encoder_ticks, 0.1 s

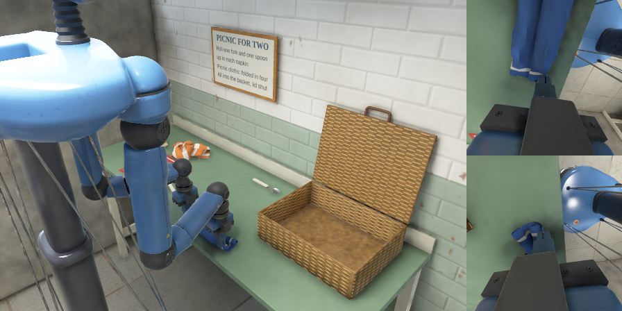R joints -19 -10 108 0 -98 110, 355 -119 859, 0 0 -100, -100 1 0, 2. L joints -20 -9 106 0 -98 -70, 364 110 857, 0 0 -100, -100 0 0, 2. Torso joints 775. Base. Camera -274 -946 1772, 57 67 -47, 75 -66 -3
1828,1931,3278,2048,936,3297,2,1815,1951,3256,2047,938,1255,2,775,0,0,2048

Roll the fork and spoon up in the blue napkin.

1832,1940,3280,2047,924,3294,3,1819,1962,3257,2047,927,1251,3,775,0,0,2048
